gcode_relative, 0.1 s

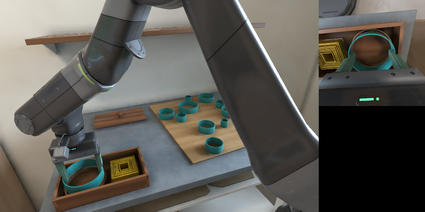R 400 427 48, 0 0 -100, -1 100 0, 85. Base. Camera -43 304 437, 88 -23 -42, -28 -96 -5

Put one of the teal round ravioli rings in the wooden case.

G91 G1 X-0.2 Y-0.4 Z-2.4 A0.0 B0.0 C0.0 S88.0
